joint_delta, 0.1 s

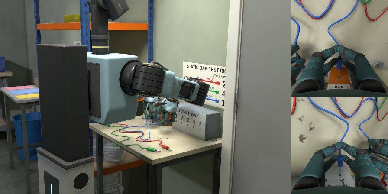R joints 74 2 -83 62 85 -70 -24, 510 117 878, -2 37 -93, 15 92 37, 0, tips 19 -2 130, 19 7 132, -19 14 131, -19 -11 131. L joints 58 37 -55 82 64 -102 -64, 529 231 879, -5 1 -100, 17 99 0, 0, tips 19 2 130, 19 -7 132, -19 -12 131, -19 12 131. Torso joints 683. Base. Camera -644 -986 1326, 67 72 -20, 73 -68 1

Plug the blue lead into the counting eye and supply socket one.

R501481512446519486466501t500531476i500455456m500455463r500544461 L517474494453495497486500t500469476i500546455m500546460r500455461 B500500500
